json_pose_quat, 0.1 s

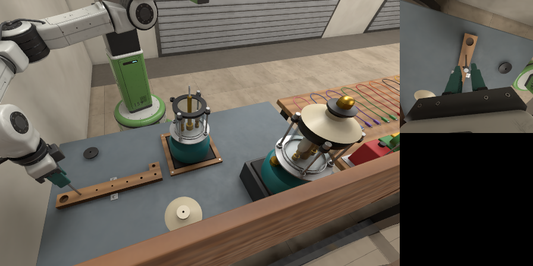R 684 -431 141, -2 2 -100, -98 -17 2, 24. Base. Camera 1107 -257 637, -54 39 -75, 55 83 4
{"arm": {"position": [0.684, -0.431, 0.141], "rotation": [0.000, -0.766, 0.643, 0.015], "gripper": 0.024}, "base": [0.000, 0.000, 0.000]}

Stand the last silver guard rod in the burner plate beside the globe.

{"arm": {"position": [0.685, -0.431, 0.134], "rotation": [-0.001, -0.766, 0.643, 0.013]}}
